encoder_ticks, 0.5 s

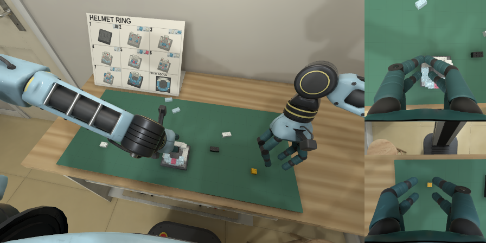R joints 89 56 -92 114 107 -99 -30, 353 -204 931, -37 1 -93, 1 100 1, 27, tips 19 -22 131, 19 21 131, -19 22 131, -19 -22 131. L joints 103 42 -120 140 -129 73 16, 382 110 877, 45 -4 -89, -2 -100 3, 0, tips 19 5 131, 19 -8 131, -19 -14 131, -19 14 131. Torso joints 663. Base. Head 10 53. Camera 126 12 1354, 59 10 -80, 17 -98 0
3065,2685,1002,3343,3271,923,1702,27,19,-22,131,19,21,131,-19,22,131,-19,-22,131,3224,2528,681,3642,584,2873,2233,0,19,5,131,19,-8,131,-19,-14,131,-19,14,131,663,0,0,2048,2162,2656

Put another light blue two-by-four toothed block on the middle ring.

3065,2685,1002,3343,3271,923,1702,27,19,-22,131,19,22,131,-19,23,131,-19,-22,131,3219,2533,692,3600,662,2838,2172,1,19,3,130,19,-5,130,-19,-10,129,-19,10,129,663,0,0,2048,2163,2655
